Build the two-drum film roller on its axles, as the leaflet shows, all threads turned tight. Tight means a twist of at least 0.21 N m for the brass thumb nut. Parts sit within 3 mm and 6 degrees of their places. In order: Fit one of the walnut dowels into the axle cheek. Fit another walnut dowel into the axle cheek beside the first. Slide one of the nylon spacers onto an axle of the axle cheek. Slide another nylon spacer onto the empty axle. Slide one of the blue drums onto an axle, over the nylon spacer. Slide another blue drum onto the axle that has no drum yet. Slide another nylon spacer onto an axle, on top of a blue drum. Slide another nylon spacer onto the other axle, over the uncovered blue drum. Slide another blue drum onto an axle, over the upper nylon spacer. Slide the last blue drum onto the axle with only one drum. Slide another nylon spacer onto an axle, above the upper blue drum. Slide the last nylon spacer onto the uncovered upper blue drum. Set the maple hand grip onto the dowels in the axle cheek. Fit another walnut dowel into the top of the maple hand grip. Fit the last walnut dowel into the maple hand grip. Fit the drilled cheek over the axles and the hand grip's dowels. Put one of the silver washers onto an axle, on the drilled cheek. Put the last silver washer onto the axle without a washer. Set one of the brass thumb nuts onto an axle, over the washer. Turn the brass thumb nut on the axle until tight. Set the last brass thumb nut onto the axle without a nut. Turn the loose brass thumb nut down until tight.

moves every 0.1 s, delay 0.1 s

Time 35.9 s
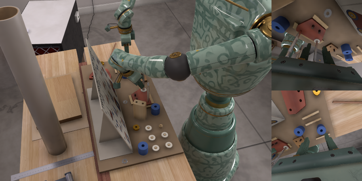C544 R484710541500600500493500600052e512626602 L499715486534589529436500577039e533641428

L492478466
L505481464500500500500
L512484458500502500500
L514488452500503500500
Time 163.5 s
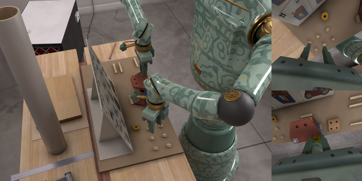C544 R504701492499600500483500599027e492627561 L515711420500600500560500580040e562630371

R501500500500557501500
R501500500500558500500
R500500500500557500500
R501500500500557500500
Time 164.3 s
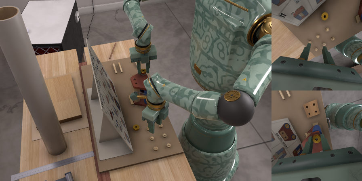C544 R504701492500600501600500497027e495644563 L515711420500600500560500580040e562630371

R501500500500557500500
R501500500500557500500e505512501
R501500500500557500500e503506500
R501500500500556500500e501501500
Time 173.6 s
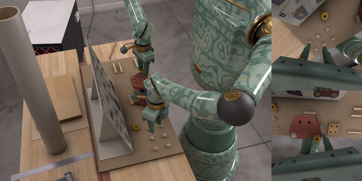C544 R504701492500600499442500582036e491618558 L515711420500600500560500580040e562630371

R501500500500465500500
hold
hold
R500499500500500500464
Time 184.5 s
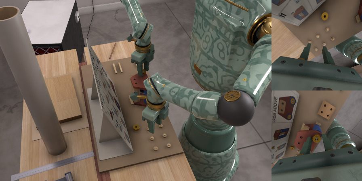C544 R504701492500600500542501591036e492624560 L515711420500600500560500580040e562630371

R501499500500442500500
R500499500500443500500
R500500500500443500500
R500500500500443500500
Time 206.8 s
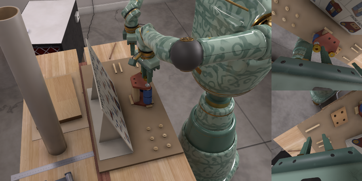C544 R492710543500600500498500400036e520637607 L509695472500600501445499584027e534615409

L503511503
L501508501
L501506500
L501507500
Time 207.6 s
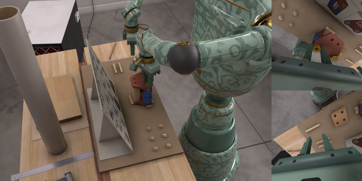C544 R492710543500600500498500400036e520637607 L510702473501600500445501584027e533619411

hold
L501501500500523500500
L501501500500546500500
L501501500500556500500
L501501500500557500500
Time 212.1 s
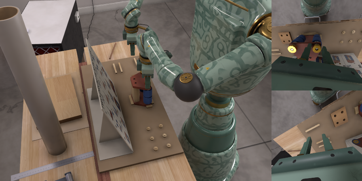C544 R492710543500600500498500400036e520637608 L510702473500600500504500400036e538643407

L500499500500444500500
L500499500500445500500
L500499500500445500500
L501499500500445500500
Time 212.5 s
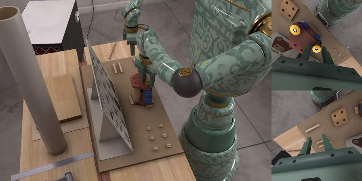C544 R492710543500600500498500400036e520637607 L510702473500600500576500434036e537638407

L501499500500445500500
L500499500500445500500e498490501
L500499500500445501500
L501499500501445501500
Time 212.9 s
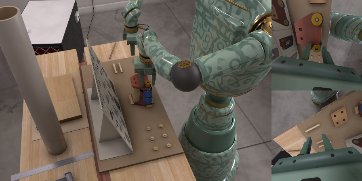C544 R492710543500600500498500400036e520637607 L510702473500600500600500510036e535633407

L501499500501445500500
L500499500501445500500
L500499500500444500500
L500499500500446500500
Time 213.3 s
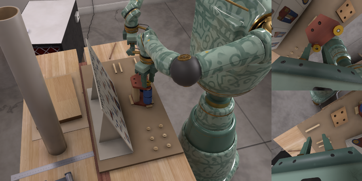C544 R492710543500600500498500400036e520637607 L510702473500600500561500579036e535627408

L500499500500445500500
L501499500501445500500
L501499500501445501500
L500499500500445501500e499489504
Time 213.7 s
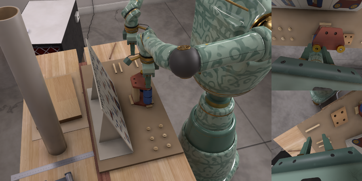C544 R492710543500600500498500400036e520637607 L510702473500600500486500599036e534621410

L500500500500449500500
L500500500501467500500
hold
L501499500500498500500
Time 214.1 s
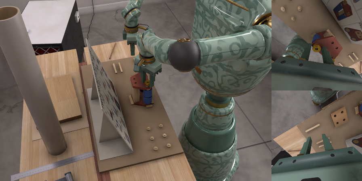C544 R492710543500600500498500400036e520637607 L510702473500600500427500568036e533617411

L501499500500500500464
hold
hold
hold
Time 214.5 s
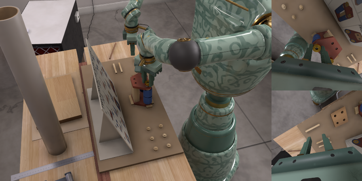C544 R492710543500600500498500400036e520637607 L510702473500600500425500566026e533617411

L500500500500504500500
L500500500500523500500
L500500500500543500500
L500500500500553500500
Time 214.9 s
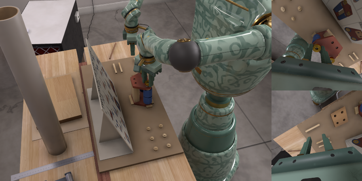C544 R492710543500600500498500400036e520637607 L510702473500600500435500576026e533618411

L500500500499555500500
L501500500499556500500
L501500500499555500500
L501500500499555499500
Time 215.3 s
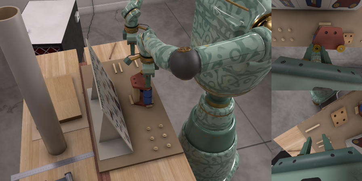C544 R492710543500600500498500400036e520637607 L510702473500600500509500600026e534623409

L500500500499555499500
L500500500500556500500
L501500500500555500500
L501500500500555500500
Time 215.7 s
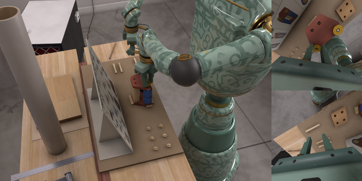C544 R492710543500600500498500400036e520637607 L510702473500600500578500563026e535629408

L501500500500555500500
L501500500500555500500
L501500500500555500500e503516500
L501500500499556499500
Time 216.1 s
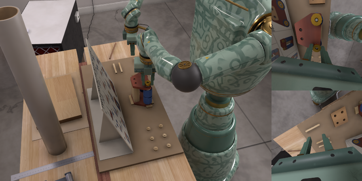C544 R492710543500600500498500400036e520637607 L510702473500600500597500477026e536636406

L501500500500555500500
L501501500500555500500
L501501500500555499500
L501501500500555499500
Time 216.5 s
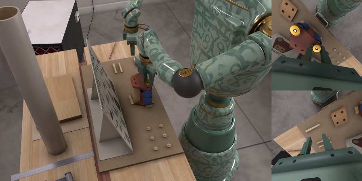C544 R492710543500600500498500400036e520637607 L510702473500600500550500414026e538641406

L501501500500556500500
L501501500500555500500e504515502
L501501500500555500500
L501501500500555500500
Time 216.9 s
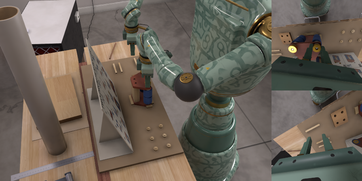C544 R492710543500600500498500400036e520637607 L510702473500600500472500404026e539646407

L501501500500555500500
L501501500500555500500
L501501500500555500500e504514504
L501501500499555500500
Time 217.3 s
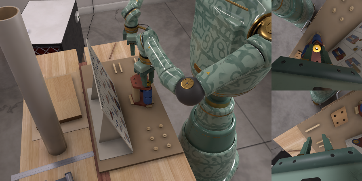C544 R492710543500600500498500400036e520637607 L510702473500600500411500454026e541651408

L501501500499551500500
L501501500500533500500
L501501500500513499500
hold
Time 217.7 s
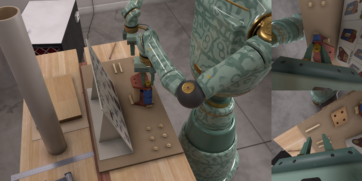C544 R492710543500600500498500400036e520637607 L510702473500600500400500510026e542654409

hold
L501501500500499500510
hold
hold
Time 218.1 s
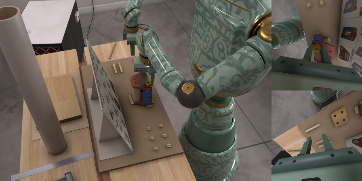C544 R492710543500600500498500400036e520637607 L510702473500600500401500512036e542654409

hold
L501499500500496500500
L501499500500477500500
L500500500500457500500e497493498
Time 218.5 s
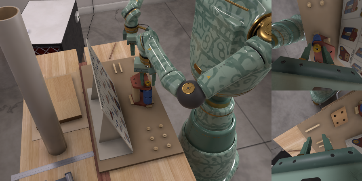C544 R492710543500600500498500400036e520637607 L510702473500600500400500510036e542654409

L500499500500446500500
L500499500500444500500
L500499500500444501500
L501500500500443501500e497490498
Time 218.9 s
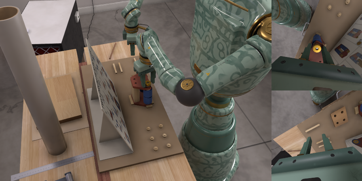C544 R492710543500600500498500400036e520637608 L510702473500600500425500434036e539648407

L501499500500444500500
L500499500501444500500
L500499500500444500500
L500499500500444500500
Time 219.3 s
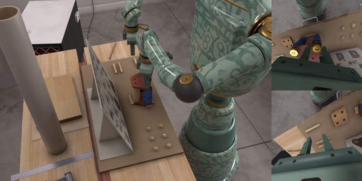C544 R492710543500600500498500400036e520637608 L510702473500600500487500401036e538645407

L500499500500444500500e497490500
L501500500500444500500
L500499500500443501500
L500499500500444501500
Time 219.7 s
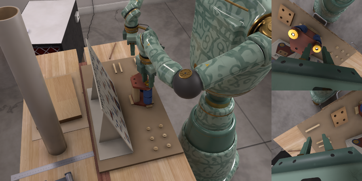C544 R492710543500600500498500400036e520637608 L510702473500600500571500430036e537638407

L500499500500444500500
L501499500500444500500
L501499500500444500500
L500499500501444500500e498490501
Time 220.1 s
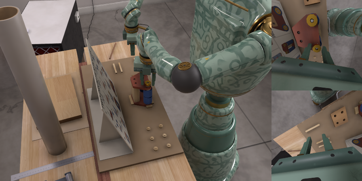C544 R492710543500600500498500400036e520637608 L510702473500600500600500504036e535632407

L500500500501444500500
L500500499500444500500
L500499500500444500500
L500499501500444500500
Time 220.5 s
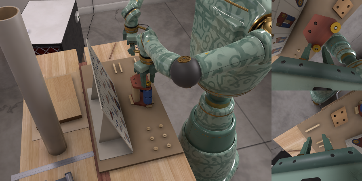C544 R492710543500600500498500400036e520637608 L510702473500600500572500569036e535629408

L501499500500444500500
L501499500500443501500e499488503
L501499500501444501500
L500500500501445500500
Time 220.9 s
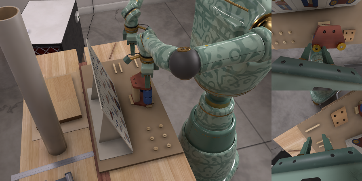C544 R492710543500600500498500400036e520637607 L510702473500600500488500599036e534621410

L500500500500445500500
L500499500500448500500
L501499500500466501500
hold
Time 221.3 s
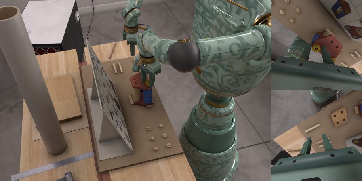C544 R492710543500600500498500400036e520637607 L510702473500600500427500568036e533617412

L500499500500499500500
L500500500501500500464
hold
L500500500500500500500
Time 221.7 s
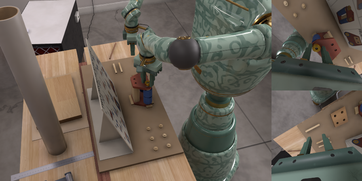C544 R492710543500600500498500400036e520637607 L510702473500600500420500560027e533616412

hold
L500500500500504500500
L500500500500523500500
L501500500499544500500
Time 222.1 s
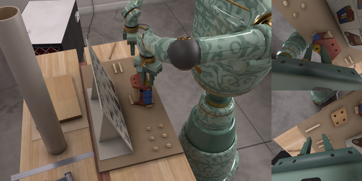C544 R492710543500600500498500400036e520637607 L510702473500600500423500564026e533617411

L501500500499554500500
L501500500499556499500
L500500500499556499500
L500500500500556499500
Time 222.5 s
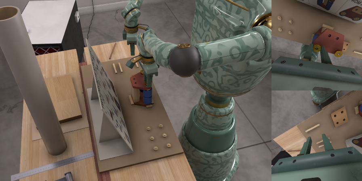C544 R492710543500600500498500400036e520637607 L510702473500600500490500600026e534623409

L501500500500556500500
L501500500500556500500
L500500500500556500500
L501500500499557500500e503517496
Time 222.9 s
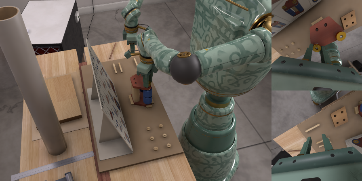C544 R492710543500600500498500400036e520637607 L510702473500600500558500581026e535627408

L501500500499556500500
L500500500500556500500
L500500500500556499500
L501500500500556500500
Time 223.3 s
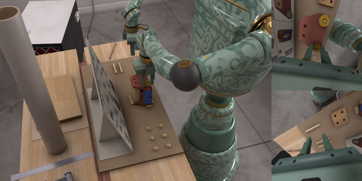C544 R492710543500600500498500400036e520637608 L510702473500600500599500512026e536633407

L501500500500556500500
L501500500500557500500
L501500500500557500500
L501501500500556500500
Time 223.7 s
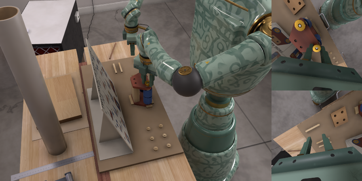C544 R492710543500600500498500400036e520637608 L510702473500600500577500436026e537638406

L501501500499556499500
L501501500499557500500e504515502
L501501500500557500500
L501501500500557499500
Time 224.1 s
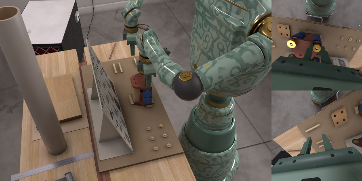C544 R492710543500600500498500400036e520637607 L510702473500600500505500400026e538644407

L501501500500556499500
L501501500500556500500
L501501500500556500500
L501501500500557500500e505515504
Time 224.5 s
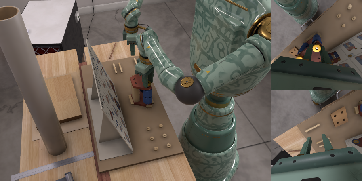C544 R492710543500600500498500400036e520637607 L510702473500600500423500436026e540650407

L501501500500556499500
L501501500500552499500
L502501500500533500500
L501501500500512500500
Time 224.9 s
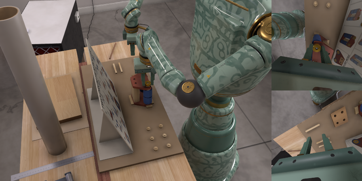C544 R492710543500600500498500400036e520637607 L510702473500600500400500507026e542654409

L501501500
hold
L501501500500500500510
hold
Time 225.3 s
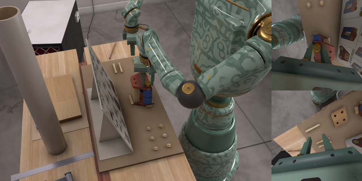C544 R492710543500600500498500400036e520637607 L510702473500600500401500512026e542654409

L501500500500496500500
L501499500500477500500
L500499500500456500500
L500499500500445500500e496491498
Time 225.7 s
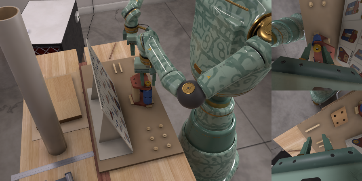C544 R492710543500600500498500400036e520637607 L510702473500600500400500499036e542653408

L500500500500444500500
L500499500500444500500
L501499500500444501500
L501499500500444501500
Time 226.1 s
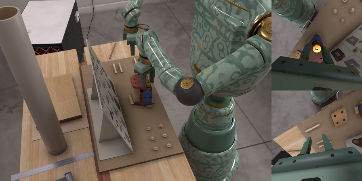C544 R492710543500600500498500400036e520637608 L510702473500600500431500427036e540649408

L500499500500444500500
L500499500501443500500e497490499
L500499500500444500500
L500499500500444500500
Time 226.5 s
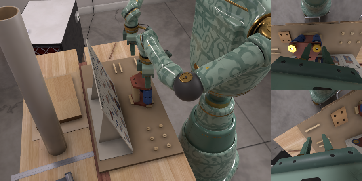C544 R492710543500600500498500400036e520637608 L510702473500600500507500400036e538644407

L501500500500445500500
L501499500500444501500
L500499500500443501500e498490500
L500499500500444500500
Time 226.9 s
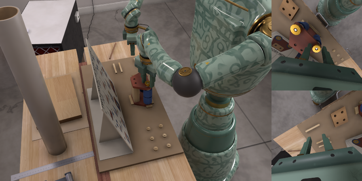C544 R492710543500600500498500400036e520637607 L510702473500600500584500446036e536637407

L500500500500445500500
L500500500500444500500
L500499500501444500500
L501499500501444500500
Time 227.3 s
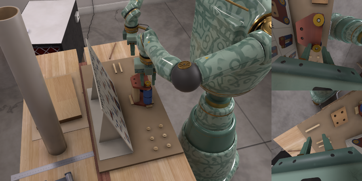C544 R492710543500600500498500400036e520637607 L510702473500600500597500525036e535632407

L501499500500445500500
L501499500500445500500
L500499500500444500500
L500499500500444500500e498489504
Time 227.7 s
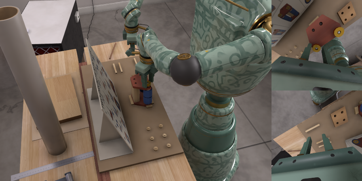C544 R492710543500600500498500400036e520637607 L510702473500600500556500583036e534627408

L500499500500444501500
L501500500501444501500
L501499500501444500500
L500499500501444500500
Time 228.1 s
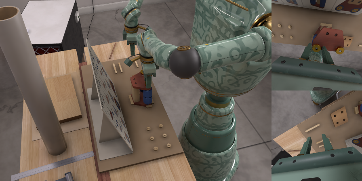C544 R492710543500600500498500400036e520637607 L510702473500600500468500595036e534620410

L500499500500448500500
L500500500500467500500
L500500500500488500500
hold
